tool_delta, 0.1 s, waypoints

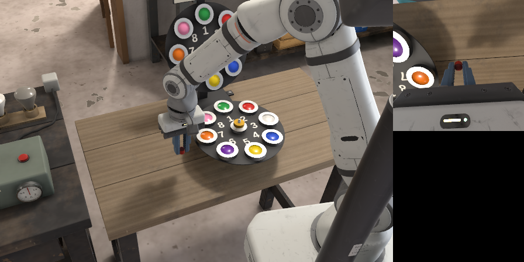R -23 760 747, 0 100 0, -91 0 -41, 16. Camera 847, 2 68 73, 100 -2 0

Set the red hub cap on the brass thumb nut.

R498478477500500501496
